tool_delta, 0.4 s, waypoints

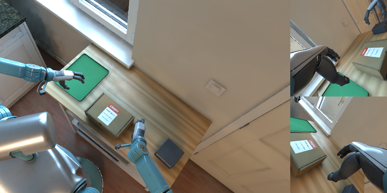R 104 1122 322, -5 98 20, 29 -17 94, 70, tips 15 4 125, 21 89 125, 4 89 126. L -220 1103 557, 35 94 3, -87 34 -36, 70, tips 15 -4 124, 21 -89 125, 4 -89 125. Base. Camera 1318, 12 90 42, 99 -13 0

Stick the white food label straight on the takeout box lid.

R500500500500500500499t500501500i500500500m500500500 L495501497500499498501t500500501i500500500m500500500 B500500500
